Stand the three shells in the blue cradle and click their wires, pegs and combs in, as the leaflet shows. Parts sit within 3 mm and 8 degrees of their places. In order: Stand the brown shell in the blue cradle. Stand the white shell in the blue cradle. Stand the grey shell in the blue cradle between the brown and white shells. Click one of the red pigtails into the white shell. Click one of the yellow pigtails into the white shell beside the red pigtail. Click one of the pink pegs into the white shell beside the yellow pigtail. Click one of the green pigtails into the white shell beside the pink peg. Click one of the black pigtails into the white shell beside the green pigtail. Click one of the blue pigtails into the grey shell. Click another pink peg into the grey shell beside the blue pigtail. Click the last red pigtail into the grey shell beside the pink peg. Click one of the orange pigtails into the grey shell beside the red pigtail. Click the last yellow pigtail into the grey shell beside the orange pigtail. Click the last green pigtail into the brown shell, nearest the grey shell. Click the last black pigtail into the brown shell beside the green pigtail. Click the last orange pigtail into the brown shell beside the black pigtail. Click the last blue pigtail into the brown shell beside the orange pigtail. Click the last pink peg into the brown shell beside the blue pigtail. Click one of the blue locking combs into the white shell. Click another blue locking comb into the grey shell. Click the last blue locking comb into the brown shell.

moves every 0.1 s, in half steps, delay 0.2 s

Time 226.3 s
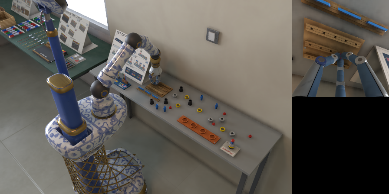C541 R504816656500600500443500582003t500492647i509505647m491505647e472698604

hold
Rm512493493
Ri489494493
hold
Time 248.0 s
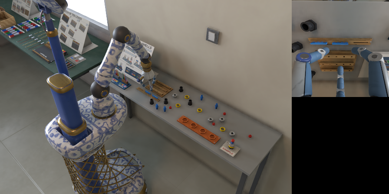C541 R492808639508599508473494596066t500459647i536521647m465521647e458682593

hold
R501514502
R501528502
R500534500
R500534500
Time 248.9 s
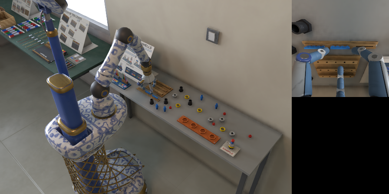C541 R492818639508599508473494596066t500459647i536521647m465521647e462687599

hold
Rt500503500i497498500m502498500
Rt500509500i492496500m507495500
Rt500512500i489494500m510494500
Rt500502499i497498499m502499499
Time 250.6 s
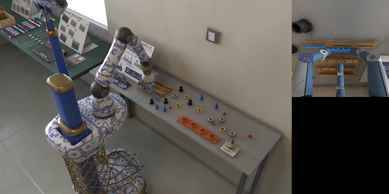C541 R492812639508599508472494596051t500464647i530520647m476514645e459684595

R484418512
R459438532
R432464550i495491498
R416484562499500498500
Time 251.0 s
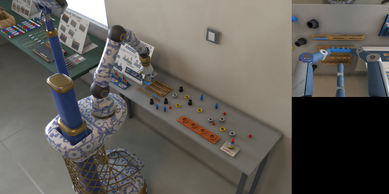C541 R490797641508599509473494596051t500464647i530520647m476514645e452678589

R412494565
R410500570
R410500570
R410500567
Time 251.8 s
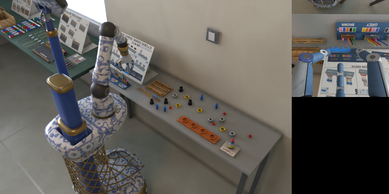C541 R449794671509599507473496596051t500464647i531519647m476514645e437680604

R414504566502500499500
R437524549
R459544532
R481556517
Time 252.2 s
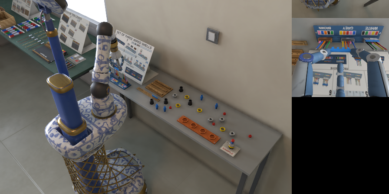C541 R432796684510599507473496596051t500464647i531519647m476514645e431685614

R496556508
R505546504
R505532504
R504518502
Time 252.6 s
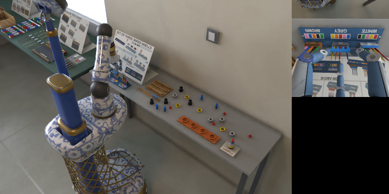C541 R430807687510599507473496596051t500464647i531519647m476514645e431691622

hold
hold
hold
hold
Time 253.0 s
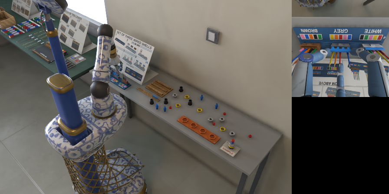C541 R430810687510599507473495596051t500464647i531519647m476514645e431692623

R501502502
R503504500504496499500
R504506502
R503506500502498499500
R503506500
R501504502
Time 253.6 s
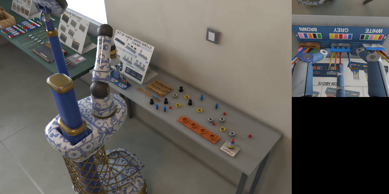C541 R431811687510599510471494595051t500464647i531519647m476514645e431692623

R501502502
R501504502
R502504499
R502504499
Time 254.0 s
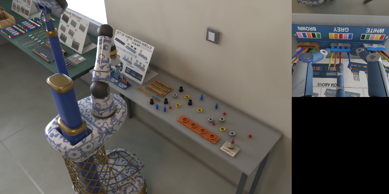C541 R431812688511599509471494595051t500464647i531519647m476514645e431693624

R500504500
R500506500
R500504500
hold
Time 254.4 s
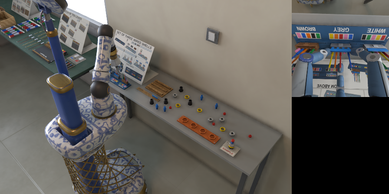C541 R431813688511599509471494595051t500464647i531519647m476514645e431694624

hold
Rt500503499i498496499
Rt500501500i499500500
Rt500499500i501500500m499501500
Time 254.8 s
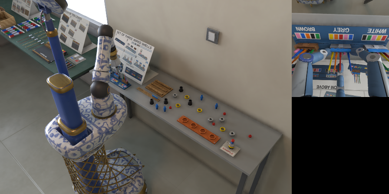C541 R431813688511599509471494595051t500464647i531519647m476514645e431694624

Rt500498500i501501500m498501500
Rt500498500i502500500m497502500
Rt500497500i503501500m497502500
Rt500497500i503501500m497502500
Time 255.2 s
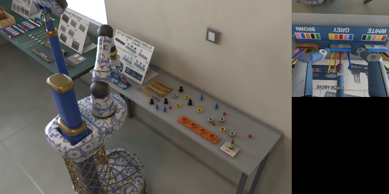C541 R431813688511599510471494595054t500462647i532521647m475515645e431694624

Rt500498500m494503501
Ri500499500m494503501
Rm495503501
Rm497502501
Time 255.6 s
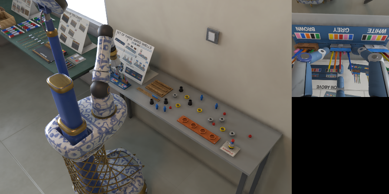C541 R431813688511599510471494595062t500460647i535521647m469518646e431694624

hold
R500498500t500501500
R500494500m499501500
R500490500
R500488500
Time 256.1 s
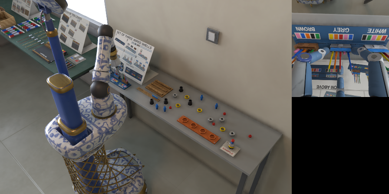C541 R431813688511599509471494595064t500460647i535520647m466520647e431694624

R498488497t500506500i495497500m504497500
R493488490501504502500
R491490489501506502500t500506500i495497500m504497500
Rt500504500i496497500m505497500
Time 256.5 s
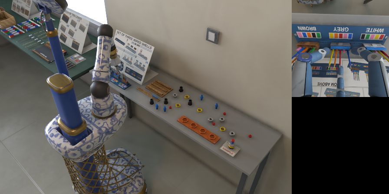C541 R431811687510599510471494596059t500463647i533519647m467519647e431692622

R500500500t500504499i496497499m504498499
Rt500501500i498499500m502499500
R500504500m501500500
R500508500
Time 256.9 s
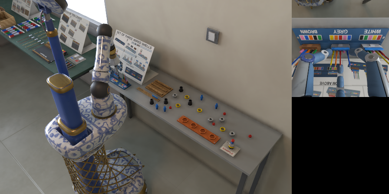C541 R430810686510599510473493596049t500468647i528516647m472516647e430691622

R500510500
R500512500
R502516499
R502520499i501499501
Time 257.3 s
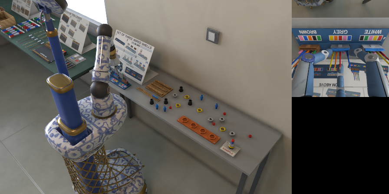C541 R430811686510599510473493596048t500468647i527516646m473516647e430692622

R502520499
R503518500t500501500i502499502
hold
Ri503499503
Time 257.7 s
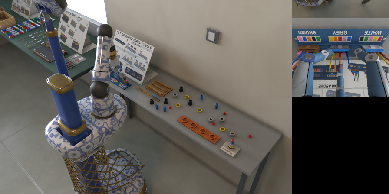C541 R430811686509599510473492596047t500468647i526516645m473516647e431692623

hold
R502512499i504499503
R502502499
R500490497t500494500i510503503m495503500
R499476496t500490500i515506502m492504500
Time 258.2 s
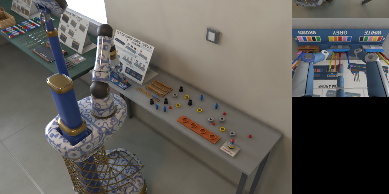C541 R430811686509599510473493596047t500469647i526516646m473516647e431692622

R498468497i511506500
R498470497i503503499
R499480498i498501499m498501500
R499490498i497500499
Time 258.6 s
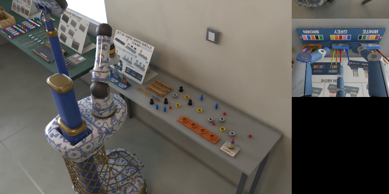C541 R429806686510599510473493596067t500459647i539521648m466520647e430690620

hold
hold
hold
R500484500
R503466498
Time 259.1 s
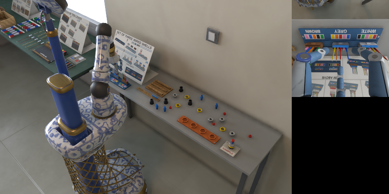C541 R429804685510599510473493596066t500459647i536521647m465520647e430688618

R516450488
R533448474
R557466456498500501500
R573488441
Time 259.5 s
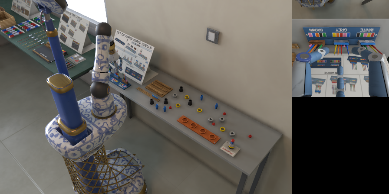C541 R431796684510599510473493596066t500459647i536521647m465520647e431683612

R584498435
R586500434498500501500
R584500435
R583500434
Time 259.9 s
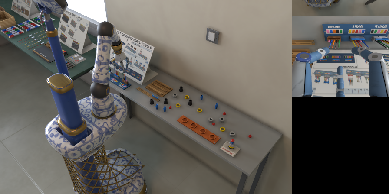C541 R445793673509599510473493596066t500459647i536521647m465520647e436679604

R583500434
R584500435497498500500
R584500435
R584500433498500501500
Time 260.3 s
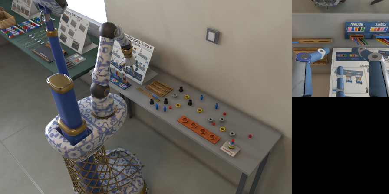C541 R466794657509599510473493596066t500459647i536521647m465520647e442676593

R583500434
R584500435
R584500435497500500500
R583502434
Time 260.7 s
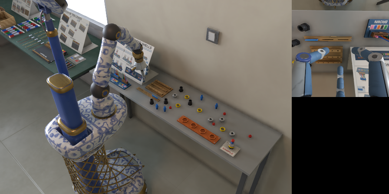C541 R482794645508599509473493596066t500459647i536521647m465520647e446675588

R572514442
R560530454
R540546470500500500500
R521558484
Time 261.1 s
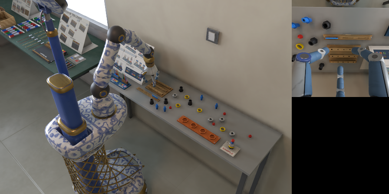C541 R501796630508599508472494596066t500459647i536521647m465520647e455678583

R506552495
R502538499
R500520500
hold
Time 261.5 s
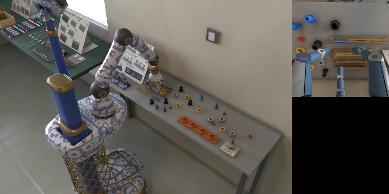C541 R505807627507599508472494596066t500459647i536521647m465520647e463682586

hold
hold
hold
R497514500
R497526500
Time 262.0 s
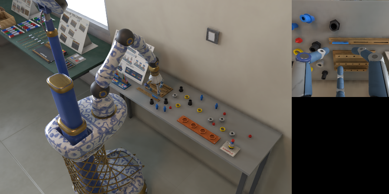C541 R505808627508599508472494596066t500459647i536521647m465520647e463683587

R499534498
R499536498
R499532498
R500526500
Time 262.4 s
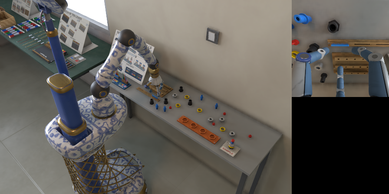C541 R505813627508599508472494596066t500459647i536521647m465520647e466685588

R500514500
hold
hold
Rt500503500i498498500m502499500
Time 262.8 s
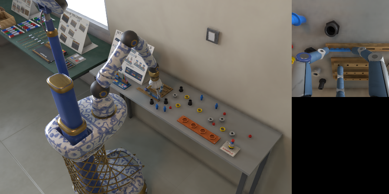C541 R505819627508599508472494596066t500459647i536521647m465520647e469688591

Rt500509500i493496500m507496500
Rt500512500i490494500m510494500
Rt500502500i498499500m501500500
Rt500502498i496497498m502499498
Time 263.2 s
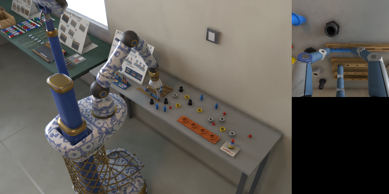C541 R505819626508599508472494596057t500464647i532519647m470517647e468688591

Rt500502498i496495498
Rt500508498i493494498m505497499
hold
Rt500507499i494494499
